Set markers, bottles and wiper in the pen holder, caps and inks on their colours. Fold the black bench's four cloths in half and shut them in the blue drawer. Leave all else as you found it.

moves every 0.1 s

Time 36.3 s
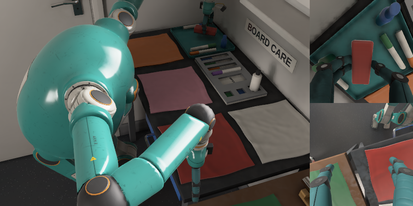C543 R527686373500600500495500600126t500425646i512574647m488574647e477624318 L563687591500600500464500407040t500529645i512472647m488472646e488622588

L500486476500493500500
L501491468500489501500
L501494463500488501500
L501496463500489500500
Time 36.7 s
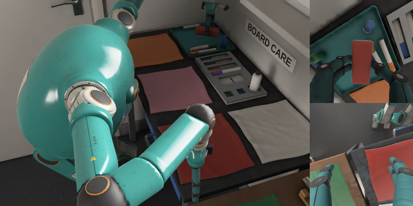C543 R527686373500600500495500600126t500425646i512574647m488574647e477624318 L563683578500600500478500402040t500529645i512472647m488472646e489622587

L501496464500489500500
L502496463500488500500e511501496
L504497463500489500500e514501495
L506498464500491500500
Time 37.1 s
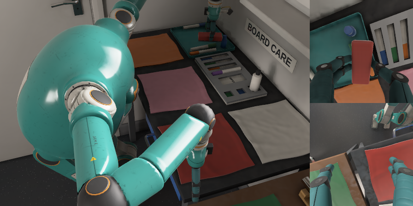C543 R527686373500600500495500600126t500425646i512574647m488574647e477624318 L564681562500600500495500400040t500529645i512472647m488472646e494623586

L508500465500493501500
L509501464499494501500
L510501464499494500500
L511500466500494500500
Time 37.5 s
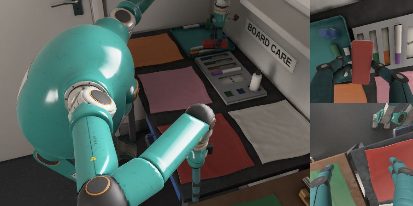C543 R527686373500600500495500600126t500425646i512574647m488574647e477624318 L569681546500600500505500400040t500529645i512472647m488472646e503626582

L511500466500494500500
L510501465500494500500
L510501465500494500500
L511501465500494499500e523503481
